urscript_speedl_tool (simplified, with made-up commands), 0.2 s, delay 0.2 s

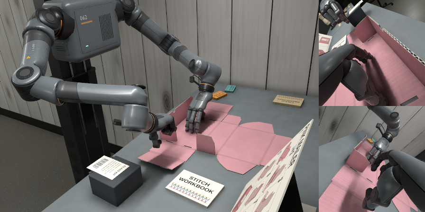R -28 545 889, 17 96 24, 53 -30 80, 27, tips 17 17 108, 27 76 109, 6 44 75, -13 40 67. L 106 610 1093, -1 100 -3, 55 3 83, 96, tips 17 11 121, 29 -106 123, 6 -108 125, -18 -107 121. Base. Camera 627, -4 43 90, 100 8 0

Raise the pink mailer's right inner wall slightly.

right: speedl(in_tool([-0.002, -0.125, 0.040, -0.05, 0.00, 0.00]), a=5)
right: rq_move(184)
right: set_thumb([0.000, 0.000, 0.000])
right: set_index([0.000, 0.000, 0.000])
right: set_middle([0.000, 0.000, 0.000])
right: set_ring([0.000, 0.000, 0.000])
left: speedl(in_tool([0.000, 0.000, 0.000, 0.00, 0.00, 0.00]), a=5)
left: rq_move(0)
left: set_thumb([0.000, 0.000, 0.000])
left: set_index([0.000, 0.000, 0.000])
left: set_middle([0.000, 0.000, 0.000])
left: set_ring([0.000, 0.000, 0.000])
set_base([0.000, 0.000, 0.00])
